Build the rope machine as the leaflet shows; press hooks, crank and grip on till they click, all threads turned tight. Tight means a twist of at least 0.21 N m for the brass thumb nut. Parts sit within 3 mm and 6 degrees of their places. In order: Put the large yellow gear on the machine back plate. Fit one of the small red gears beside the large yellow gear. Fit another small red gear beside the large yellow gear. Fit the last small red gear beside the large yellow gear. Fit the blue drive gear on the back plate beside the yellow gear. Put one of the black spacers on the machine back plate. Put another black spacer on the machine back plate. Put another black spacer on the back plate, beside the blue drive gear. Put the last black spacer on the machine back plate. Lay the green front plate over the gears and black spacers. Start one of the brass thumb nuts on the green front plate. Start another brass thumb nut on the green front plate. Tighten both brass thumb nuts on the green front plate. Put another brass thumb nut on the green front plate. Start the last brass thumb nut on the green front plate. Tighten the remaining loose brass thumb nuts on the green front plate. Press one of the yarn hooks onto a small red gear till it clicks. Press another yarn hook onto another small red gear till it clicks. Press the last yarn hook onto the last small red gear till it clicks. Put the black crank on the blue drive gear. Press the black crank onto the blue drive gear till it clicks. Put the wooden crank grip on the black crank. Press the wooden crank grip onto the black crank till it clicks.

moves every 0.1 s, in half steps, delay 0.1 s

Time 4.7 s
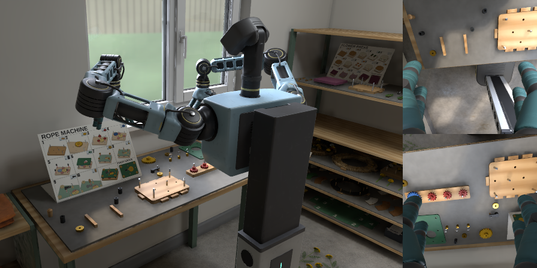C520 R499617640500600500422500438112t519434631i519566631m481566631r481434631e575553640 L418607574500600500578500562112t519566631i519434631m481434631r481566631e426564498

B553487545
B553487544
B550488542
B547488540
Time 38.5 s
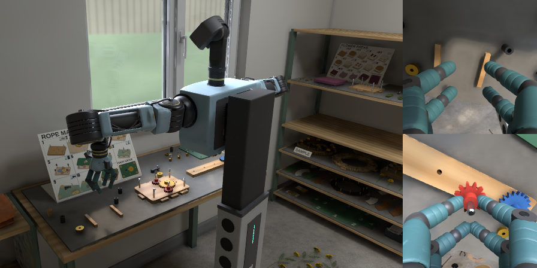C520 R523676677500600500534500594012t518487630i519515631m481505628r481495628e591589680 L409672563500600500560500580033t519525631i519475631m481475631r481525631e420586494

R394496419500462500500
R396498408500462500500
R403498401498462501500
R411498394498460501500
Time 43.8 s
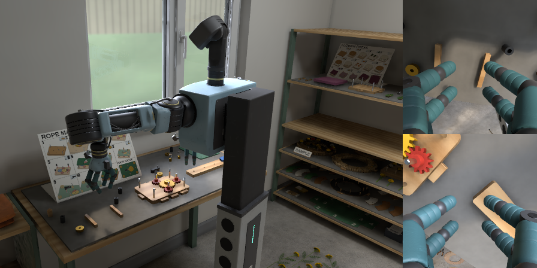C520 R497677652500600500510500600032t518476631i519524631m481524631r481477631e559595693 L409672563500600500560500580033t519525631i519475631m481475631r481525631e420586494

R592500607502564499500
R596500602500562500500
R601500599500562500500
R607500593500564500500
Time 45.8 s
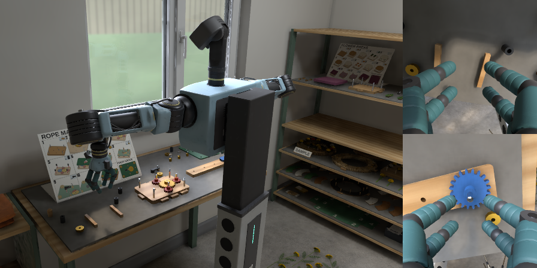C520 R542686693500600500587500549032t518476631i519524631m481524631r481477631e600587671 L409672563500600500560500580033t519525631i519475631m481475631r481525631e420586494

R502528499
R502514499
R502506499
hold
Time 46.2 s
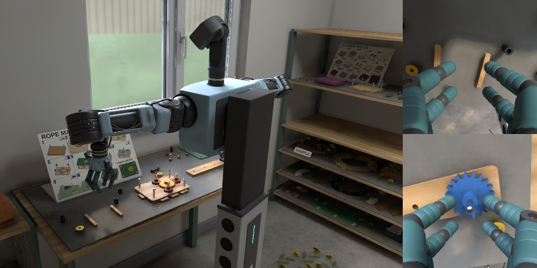C520 R542691693500600500587500549032t518476631i519524631m481524631r481477631e598587673 L409672563500600500560500580033t519525631i519475631m481475631r481525631e420586494

hold
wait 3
R499498496
hold
hold
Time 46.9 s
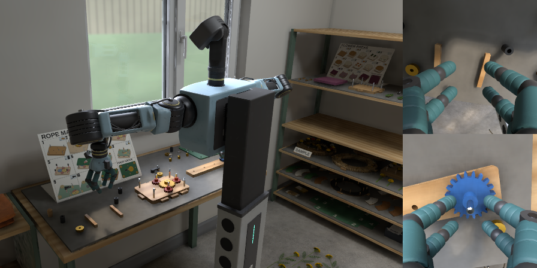C520 R542691693500600500587500549032t518476631i519524631m481524631r481477631e598587673 L409672563500600500560500580033t519525631i519475631m481475631r481525631e420586494

hold
R502500499t500507499i500495500m500495500r500506500
Rt500513499i500489500m500489500r500512500
Rt500512500i500489500m500489500r500512500
Rt500505500i500490500m500494500r500505500
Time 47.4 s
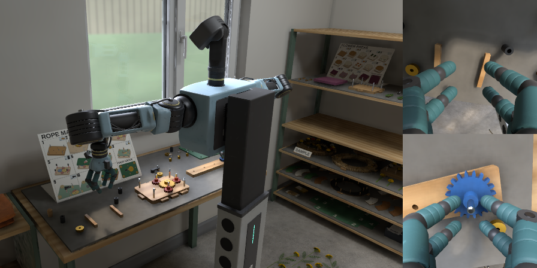C520 R542691693500600500587500549015t518486631i519517631m481516631r481485631e598587673 L409672563500600500560500580033t519525631i519475631m481475631r481525631e420586494

R502498499t500499500i500501500m500496500r500504500
R502496499t500504498i500494498m500496499r500505498
Rt500512495i500485493m500487494r500515493
R499492498t500518492i500475488m500479489r500522488
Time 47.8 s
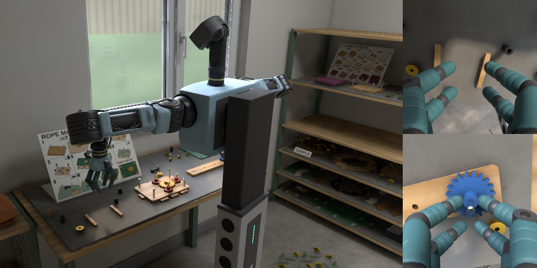C520 R542691693500600500587500549013t518487631i519516631m481510630r481492629e598587673 L409672563500600500560500580033t519525631i519475631m481475631r481525631e420586494

R499480498t500517492i500474487m500480489r500520489
R501464497i500474487r500516491
R499438496m500484491e526496466
R492416491500502500500e532496465
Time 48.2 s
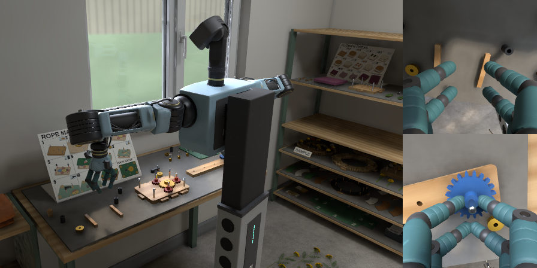C520 R542685692500600500587500549012t518488630i519516631m481506628r481496628e601586670 L409672563500600500560500580033t519525631i519475631m481475631r481525631e420586494

R466412474500506500500e519500478
R441422455500512500500
R412450431500518500500
R392474416500522500500
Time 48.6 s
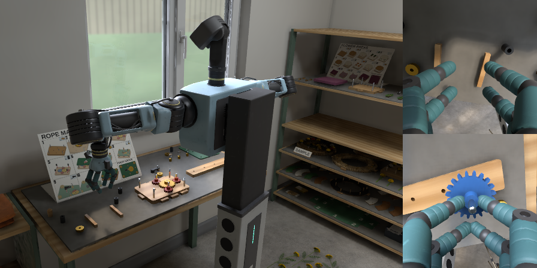C520 R533671686500600500590500543012t518488630i519516631m481506628r481496628e602587669 L409672563500600500560500580033t519525631i519475631m481475631r481525631e420586494

R381492403500524500500
R379498400498526501500
R380498395498526501500
R384498392498526501500e335516577
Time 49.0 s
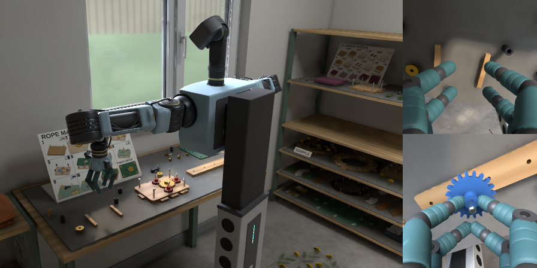C520 R512670669501600500596499529012t518488630i519516631m481506628r481496628e581590686 L409672563500600500560500580033t519525631i519475631m481475631r481525631e420586494

R387498390498526501500
R390498388498526501500
R392498384499526503500
R397498381499526503500
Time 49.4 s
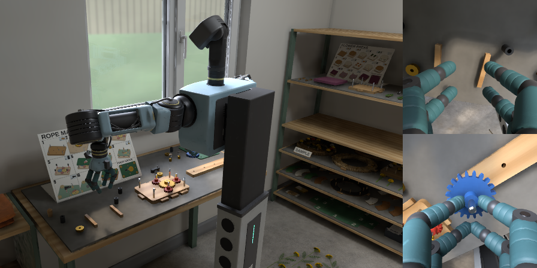C520 R492670650501600500599499514012t518488630i519516631m481506628r481496628e549593694 L409672563500600500560500580033t519525631i519475631m481475631r481525631e420586494

R402500377498526501500e327526470
R403500375498526501500
R406500372499526503500
R410500370499526503500
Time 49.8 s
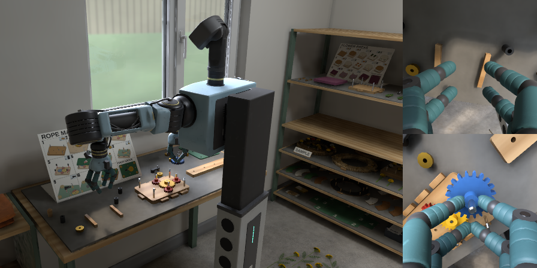C520 R474671629501600501600499498012t518488630i519516631m481506628r481496628e519598687 L409672563500600500560500580033t519525631i519475631m481475631r481525631e420586494

R414508370499526503500
R419520374498524501500
R432548394497520502500
R449570419498516504500
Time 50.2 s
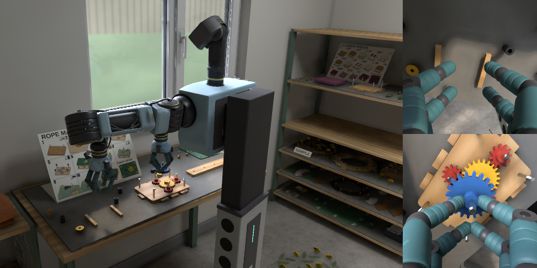C520 R459674607501600501599499483012t518488630i519516631m481506628r481496628e499605670 L409672563500600500560500580033t519525631i519475631m481475631r481525631e420586494

R471572452498510504500
R488556479t500515493i500473486
R498534497
hold
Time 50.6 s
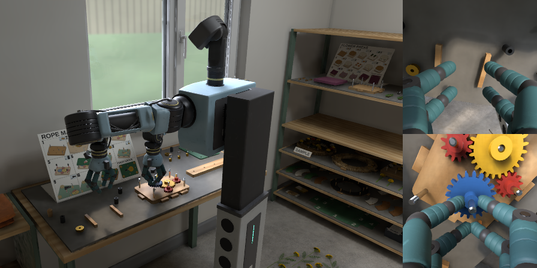C520 R455685601501600500598499479011t518488630i519516631m481506628r481496628e496611663 L409672563500600500560500580033t519525631i519475631m481475631r481525631e420586494

R501504502
hold
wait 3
R504500502
hold
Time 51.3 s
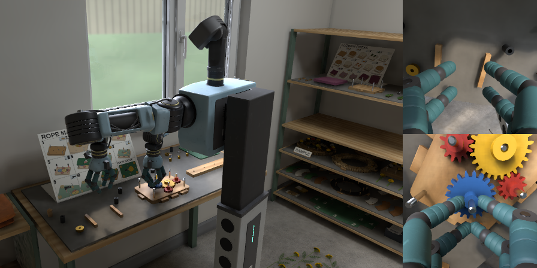C520 R455685601500600500598500479011t518488630i519516631m481506628r481496628e496611663 L409672563500600500560500580033t519525631i519475631m481475631r481525631e420586494

R504498502
hold
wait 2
R503500501
R501502502501502497500
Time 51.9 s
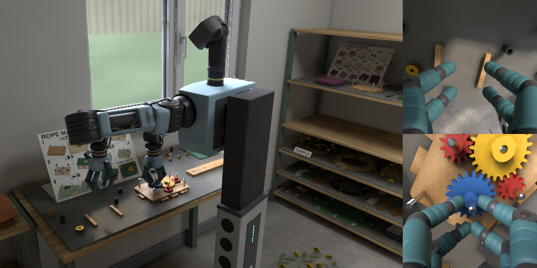C520 R455685601500600500598500479011t518488630i519516631m481506628r481496628e496611663 L409672563500600500560500580033t519525631i519475631m481475631r481525631e420586494

R499506503501504494500
R499508503
R501510502
R503510501
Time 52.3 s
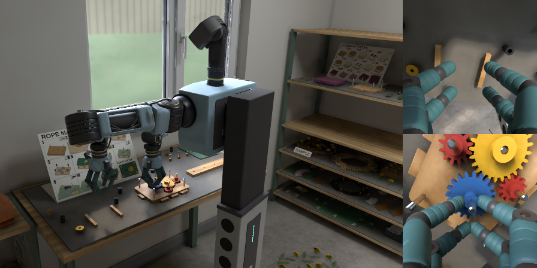C520 R455687602503600500597498477011t518488630i519516631m481506628r481496628e496612662 L409672563500600500560500580033t519525631i519475631m481475631r481525631e420586494

R503512501
R503512501
R503512501
R503510501
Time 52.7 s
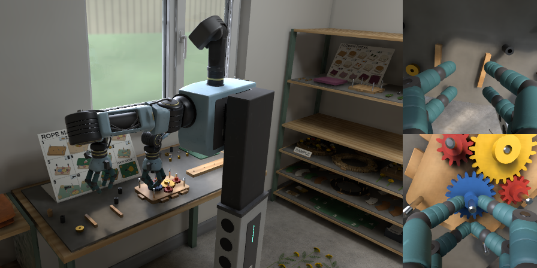C520 R455689602503600500597498477011t518488630i519516631m481506628r481496628e496613662 L409672563500600500560500580033t519525631i519475631m481475631r481525631e420586494

R503510501
hold
hold
R503500501
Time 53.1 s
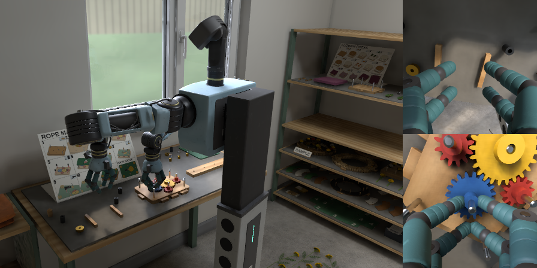C520 R454690602502600500597498477011t518488630i519516631m481506628r481496628e496614661 L409672563500600500560500580033t519525631i519475631m481475631r481525631e420586494

hold
hold
R503502501t500508497i500485494m500492496r500508496
Rt500499500i500500501m500499500r500499500
Rt500498500i500502500m500502500r500498500
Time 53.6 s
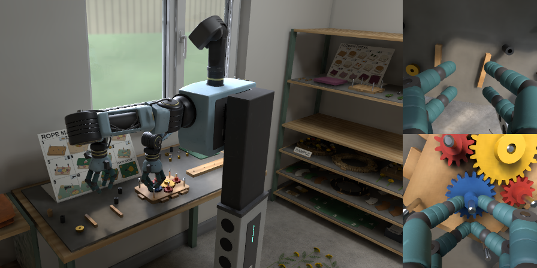C520 R455691602502600500597498477015t518486630i519517631m481508628r481494628e496614661 L409672563500600500560500580033t519525631i519475631m481475631r481525631e420586494

R503498501t500496500i500504500m500504500r500496500
R503484505498502501500t500491500i500509499m500511501r500488501
R504466514498506501500t500490500i500509500m500512502r500487502
R510436541497520502500t500494500i500504500m500511502r500487502
R516414576495536503500m500507502r500492502
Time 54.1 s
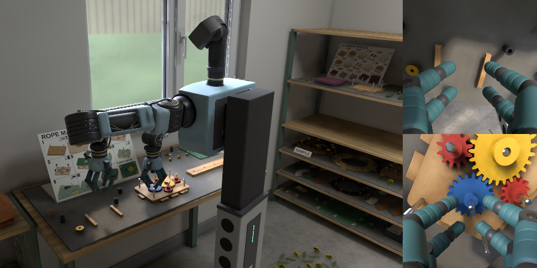C520 R455685604502600499596498473032t518477630i519525631m481518630r481482630e498611665 L409672563500600500560500580033t519525631i519475631m481475631r481525631e420586494

R523400612492554503500m500505501r500495501e573444603
R528404637491568504500t500500501i500499500r500497501
R529428653490576507500
R531458659491578508500
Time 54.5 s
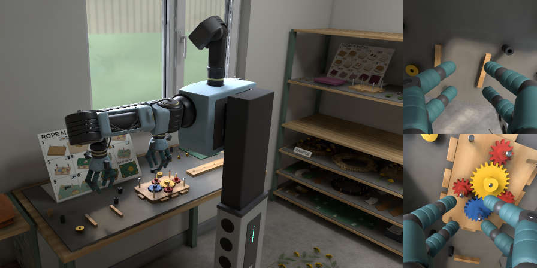C520 R459669626497600494580499440031t518476631i519524631m481523631r481477631e514603683 L409672563500600500560500580033t519525631i519475631m481475631r481525631e420586494

R527492662491578508500
R525516661494578509500
R521530663495578511500
R519536663498578511500
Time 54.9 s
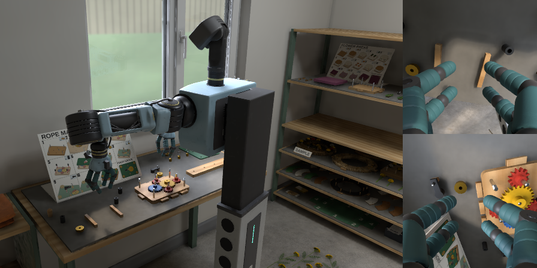C520 R463670654487599492543499410031t518476631i519524631m481523631r481477631e537601692 L409672563500600500560500580033t519525631i519475631m481475631r481525631e420586493

R514536663499578513500
R511536663500578512500
R507536663502578513500e539498501
R501536662503578512500
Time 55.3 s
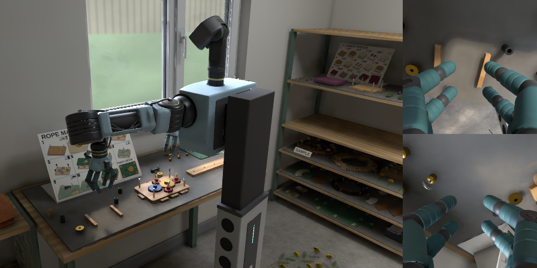C520 R465677683478598500497499400031t518477631i519524631m481523631r481477631e550601693 L409672563500600500560500580033t519525631i519475631m481475631r481525631e420586493

R499538661506578513500
R496536661506578513500
R494534655508576512500
R494532643509570511500
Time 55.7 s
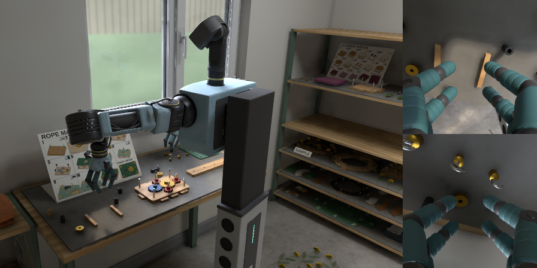C520 R464683713475596513451499413031t518476631i519524631m481523631r481477631e549603692 L409672563500600500560500580033t519525631i519475631m481475631r481525631e420586494

R494526611508556509500
R495518575506540506500
R496508538505522504500
R497502514
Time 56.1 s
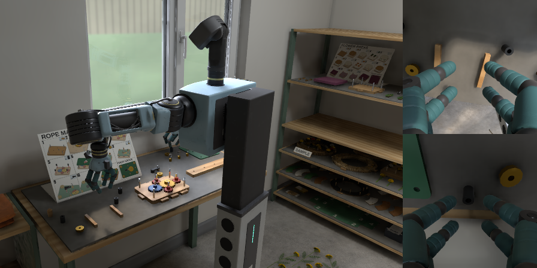C520 R464687729476594523429499430031t518476631i519524631m481523631r481477631e544606692 L409672563500600500560500580033t519525631i519475631m481475631r481525631e420586493

hold
hold
hold
hold
hold
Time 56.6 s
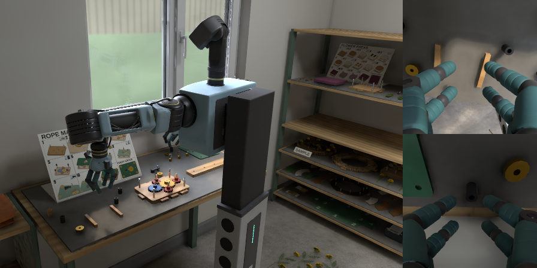C520 R464687729476594524428500430031t518477631i519524631m481523631r481477631e543606691 L409672563500600500560500580033t519525631i519475631m481475631r481525631e420586494

R498498497
hold
hold
hold
hold
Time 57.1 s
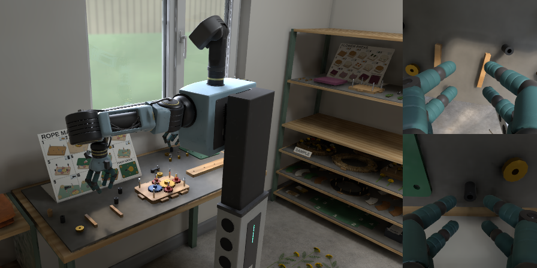C520 R463687729476594524428500430031t518476631i519524631m481523631r481477631e543606691 L409672563500600500560500580033t519525631i519475631m481475631r481525631e420586494

R498506501
R495514503
R492524506
R493526507
R494522506
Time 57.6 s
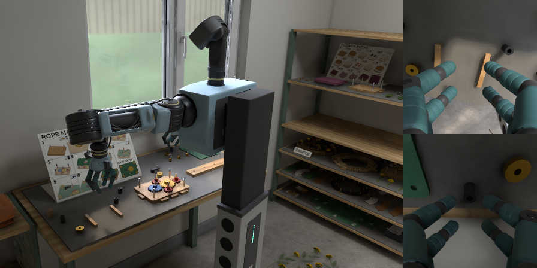C520 R462690730476594524428500430031t518477631i519524631m481523631r481477631e540608690 L409672563500600500560500580033t519525631i519475631m481475631r481525631e420586494

R498516504
hold
hold
hold
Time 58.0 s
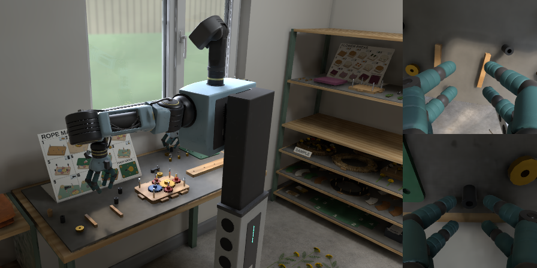C520 R461693731476594524428500430031t518476631i519524631m481523631r481477631e539609690 L409672563500600500560500580033t519525631i519475631m481475631r481525631e420586493

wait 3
R504498499
hold
hold
R502498499
hold
hold
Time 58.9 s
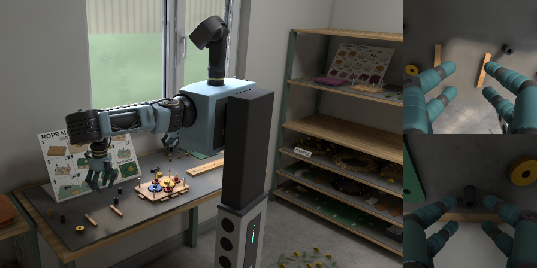C520 R461693731476594524428500430031t518477631i519524631m481523631r481477631e539609690 L409672563500600500560500580033t519525631i519475631m481475631r481525631e420586494

R502500499t500513500i500488500m500489500r500512500
hold
Rt500506499i500491500m500491500r500508500
R502498499t500505498i500492498m500493498r500507498
R502496499t500511495i500483493m500486494r500514494
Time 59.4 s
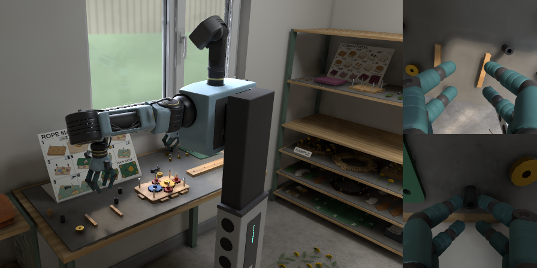C520 R461693731476594524428500430014t518485632i519516632m481514631r481487631e539609690 L409672563500600500560500580033t519525631i519475631m481475631r481525631e420586494

Rt500517492i500476487m500478488r500522488
R502494499t500517492i500476487
R501492494500498500500t500517492i500474487m500484491r500516491
R501480480500490500500
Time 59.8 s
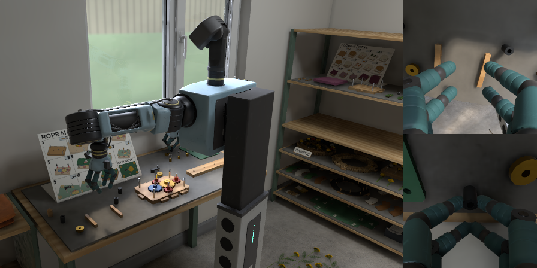C520 R461693731476594524429500430011t518487630i519514631m481506627r481495627e539609690 L409672563500600500560500580033t519525631i519475631m481475631r481525631e420586494

R503464457500478500500
R504436416500454500500e550462517
R506416379500434500500
R509420350500418500500
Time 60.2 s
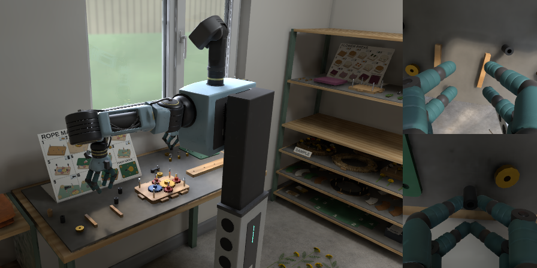C520 R461685722472594520442500419011t518487630i519514631m481506627r481495627e547603692 L409672563500600500560500580033t519525631i519475631m481475631r481525631e420586493

R510440338499412498500
R511466332499408498500
R510486330497406499500
R512498329497406499500
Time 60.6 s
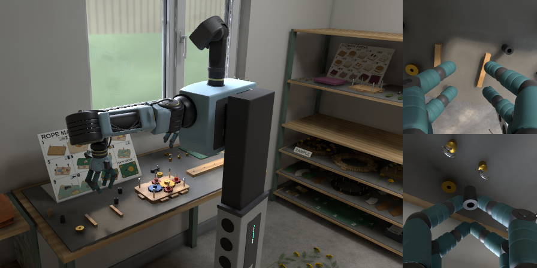C520 R462675693466594504491502400011t518487630i519514631m481506627r481495627e554600693 L409672563500600500560500580033t519525631i519475631m481475631r481525631e420586493

R515500330497406499500e480506499
R518500330497406499500e468506499
R518498330497408499500e456512498
R518500335497410499500e442516495
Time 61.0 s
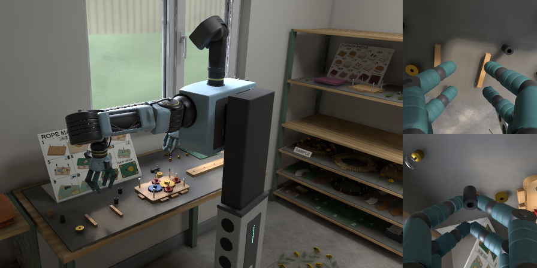C520 R464675663469594485546501411011t518487630i519514631m481506627r481495627e550602693 L409672563500600500560500580033t519525631i519475631m481475631r481525631e420586494

R519500346499414498500
R516500379499432498500
R513500415499452498500
R509498451497474499500
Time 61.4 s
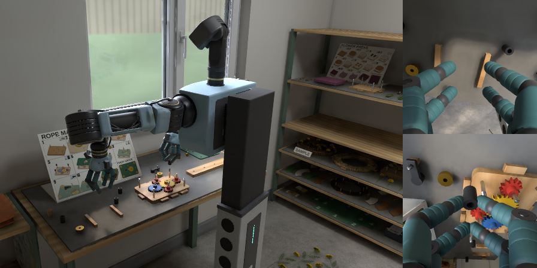C520 R467675638480594473581500442011t518487630i519514631m481506627r481495627e540604692 L409672563500600500560500580033t519525631i519475631m481475631r481525631e420586494

R506498480498488501500
hold
hold
R502500499
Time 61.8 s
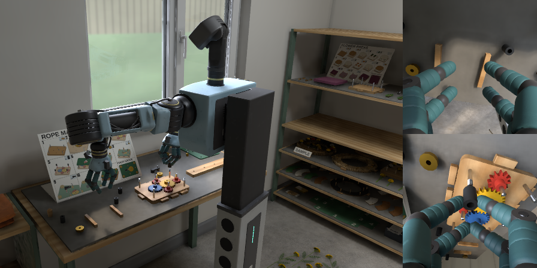C520 R467675634482594471586500449011t518487630i519514631m481506627r481495627e539605691 L409672563500600500560500580033t519525631i519475631m481475631r481525631e420586494

hold
R502502499499500498500
R503506501499500496500
R503510501499500496500
R503512501
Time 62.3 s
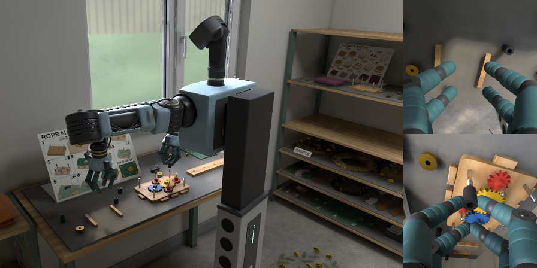C520 R467676634484594470586499449011t518487630i519514631m481506627r481495627e538605691 L409672563500600500560500580033t519525631i519475631m481475631r481525631e420586494

R503512501
R503512501
R502512499t500516493i500474486
R502512499
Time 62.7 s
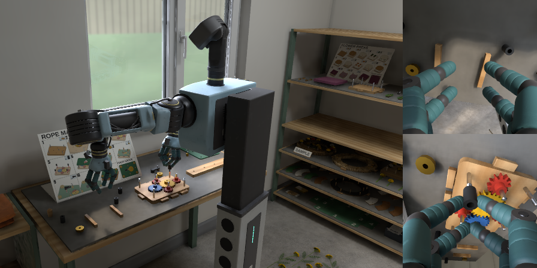C520 R467678634485594470586498449011t518487630i519514631m481506627r481495627e538606691 L409672563500600500560500580033t519525631i519475631m481475631r481525631e420586494

R502512499
R503512501
R503512501
R503514501
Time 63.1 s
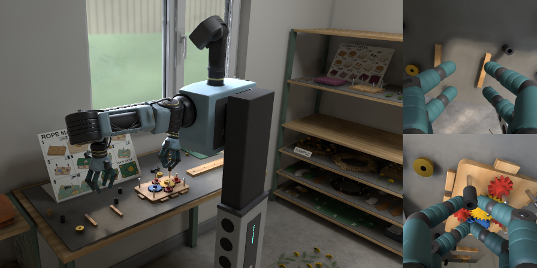C520 R467681634485594470586498449011t518487630i519514631m481506627r481495627e538607690 L409672563500600500560500580033t519525631i519475631m481475631r481525631e420586494

R502514499
R502512499
R502512499
R503512501
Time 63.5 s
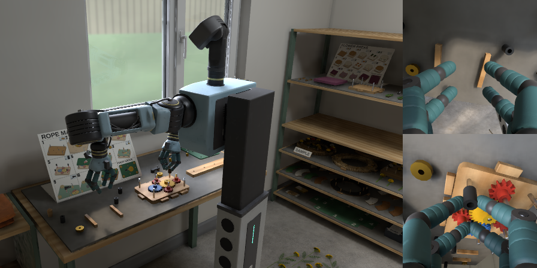C520 R467683634485594470586498449011t518487630i519514631m481506627r481495627e537608690 L409672563500600500560500580033t519525631i519475631m481475631r481525631e420586494

R503512501
R503512501
R502512499
R502512499
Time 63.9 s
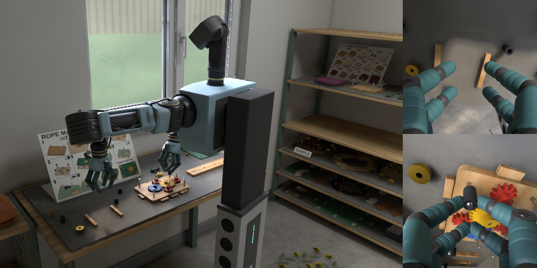C520 R467685634485594470586498449011t518487630i519514631m481506627r481495627e537609690 L409672563500600500560500580033t519525631i519475631m481475631r481525631e420586494

R502512499
R503512501
R503514501
R503512501
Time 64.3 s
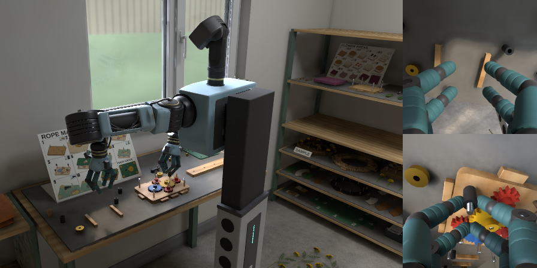C520 R467688634485594470586498449011t518487630i519514631m481506627r481495627e537610689 L409672563500600500560500580033t519525631i519475631m481475631r481525631e420586494

hold
hold
R502500499
hold
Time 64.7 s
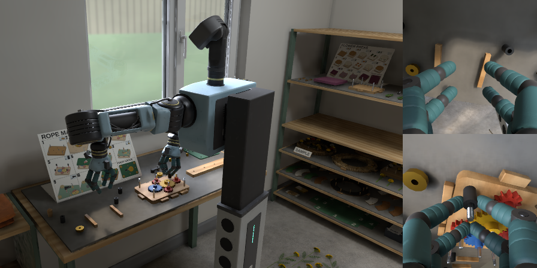C520 R467689634485594470586498449011t518487630i519514631m481506627r481495627e537611689 L409672563500600500560500580033t519525631i519475631m481475631r481525631e420586494

Rt501516494i499473486
Rt500512496i499479490m500488494r500512494 L501500497t500499500i500501500m500501500r500499500
R503502501t500504498i500493497m500496498r500504498 L488506489t500496499i500506499m500506499r500494499
Rt500499499i500501500m500501500r500499500 L472512475t500499500i500501500m500501500r500499500
